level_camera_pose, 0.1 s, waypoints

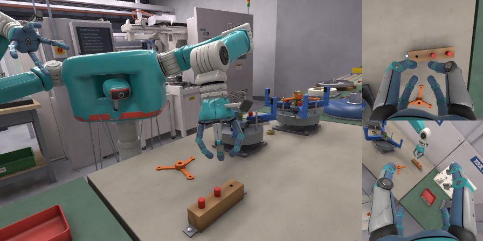R -409 -70 640, 77 46 -45, -56 15 -81, 126, tips 0 -73 123, 72 0 123, 0 72 123, -72 0 123. L 74 207 431, 4 98 -21, -18 -20 -96, 34, tips 0 23 123, 24 0 123, 0 -23 123, -24 0 123. Base. Camera 330, -2 27 96, 100 9 0
R398483410577546455444515419126t500500500i500500500m500500500r500500500 L518552358504598479482480404034t500500500i500500500m500500500r500500500 B500500500

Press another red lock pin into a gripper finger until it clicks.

L514561350504597477486477404034
